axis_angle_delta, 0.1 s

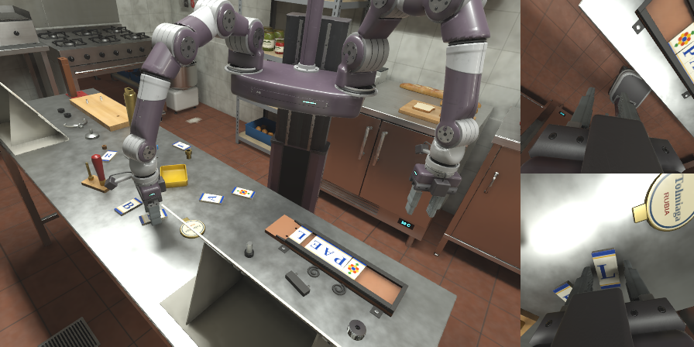R 504 -271 18, -2 0 -100, 60 80 -1, 54. L 303 433 143, -1 0 -100, 25 -97 0, 43. Base. Camera 1039 241 639, -79 -27 -55, -37 93 6

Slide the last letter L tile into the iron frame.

right position: 0.0 0.0 -0.6; rotation: -0.26 -0.97 -0.02 0.3
left position: 0.0 0.0 0.0; rotation: -0.94 -0.34 0.01 0.1
base: 0.0 0.0 0.0
